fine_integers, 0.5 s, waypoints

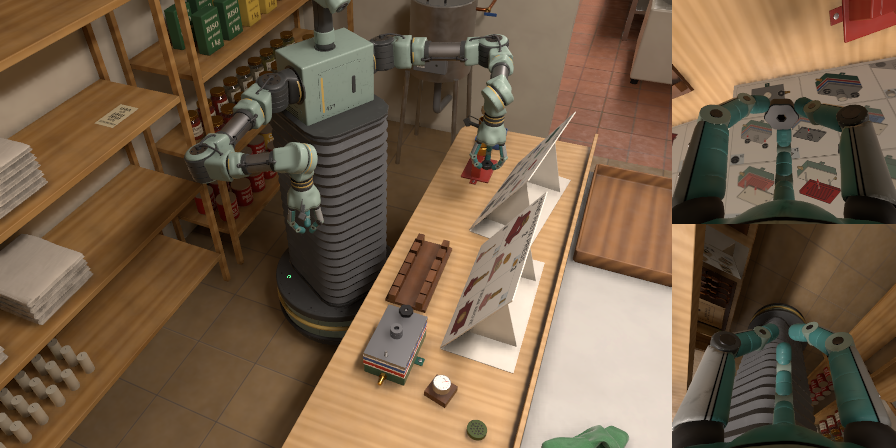R 431 -348 183, 0 0 -100, -89 -45 0, 14, tips 0 -15 147, 13 8 147, -13 8 146. L 522 267 183, 0 0 -100, -66 75 -1, 31, tips 0 21 145, 22 -13 146, -21 -12 146. Base. Camera 1516 -908 1278, -64 39 -67, 56 83 -5
43104,-34752,18343,26706,-16520,63,1366,0,-1489,14664,1254,750,14651,-1297,751,14611,52205,26690,18340,-11097,29368,-84,3147,0,2129,14545,2183,-1280,14579,-2135,-1223,14582,0,0,0

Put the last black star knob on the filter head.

43247,-35023,18175,26719,-16534,15,1390,0,-1445,14664,1275,768,14663,-1270,755,14610,52343,26446,18283,-11089,29375,-9,1684,0,734,13947,173,-167,13568,-131,-375,13668,5593,-6982,-557
